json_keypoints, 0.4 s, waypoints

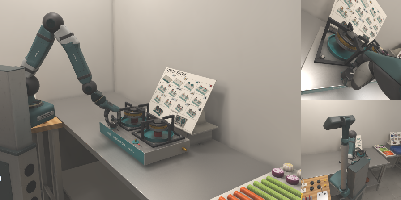R 284 -362 97, 6 2 -100, 42 -91 0, 17, tips 15 24 124, 15 68 125, 6 44 70. Base. Camera -1014 -1210 695, 86 42 -29, 44 -90 1
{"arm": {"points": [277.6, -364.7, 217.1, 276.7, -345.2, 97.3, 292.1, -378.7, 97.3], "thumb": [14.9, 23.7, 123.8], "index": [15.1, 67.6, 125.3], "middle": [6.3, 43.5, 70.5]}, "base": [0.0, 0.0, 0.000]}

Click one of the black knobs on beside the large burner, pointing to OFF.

{"arm": {"points": [277.6, -364.8, 220.0, 279.8, -352.0, 100.2, 288.9, -371.9, 100.2], "thumb": [16.1, 39.4, 120.1], "index": [17.4, 50.9, 120.4], "middle": [6.4, 43.6, 64.6]}}
